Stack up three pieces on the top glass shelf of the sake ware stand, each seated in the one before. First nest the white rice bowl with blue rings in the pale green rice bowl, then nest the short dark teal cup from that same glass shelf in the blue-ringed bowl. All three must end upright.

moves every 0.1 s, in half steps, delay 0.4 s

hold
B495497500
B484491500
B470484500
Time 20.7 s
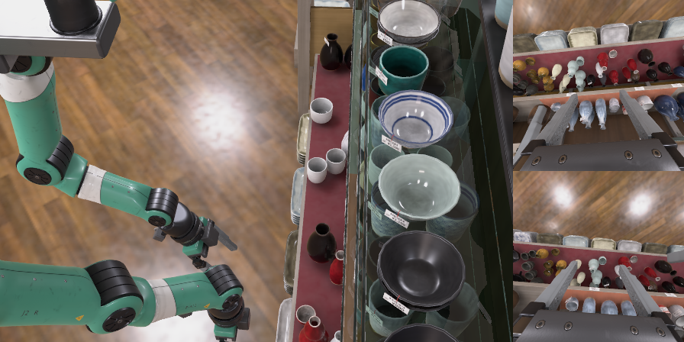C552 R473802375500600500514500599080e436698352 L472801419548588493514500599080e394710430

B460479500
B459479500
B468483500
B483491500
hold
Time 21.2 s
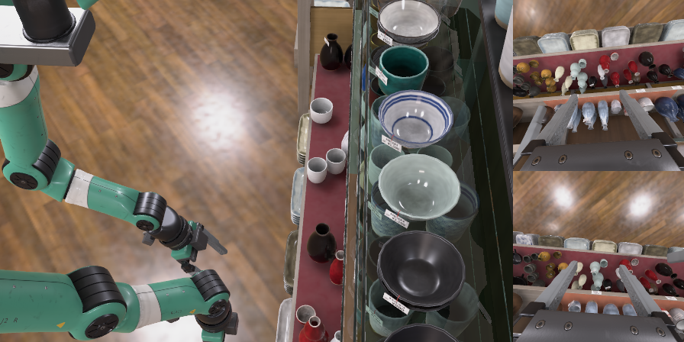C552 R465802372500600500514500599080e430697350 L464801416547588493514500599080e388710428

hold
hold
hold
hold
L517488501501502485500
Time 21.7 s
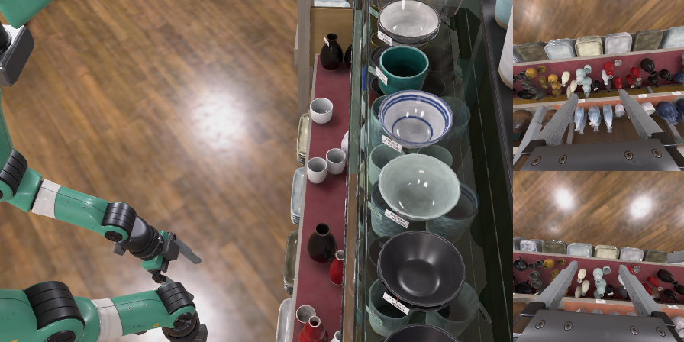C552 R453802368500600500514500599080e416698345 L452801412548588493514500599080e373710423

L537474502500502467500
L555452506502504445500
L565432508501504432500
L565410513505506423500
L562394518510506418500
L557378520519508418500
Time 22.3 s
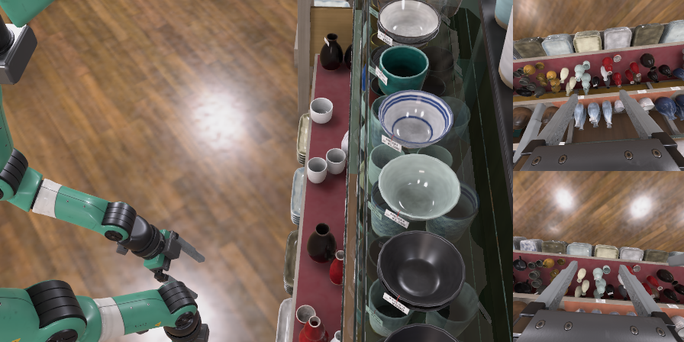C552 R454802368500600500514500599080e417698345 L456799412557582493514498599080e372710423

L554372521525508419500
L552368516536510424500
L553370510542512429500
L550374502551514434500
L550380497556516438500
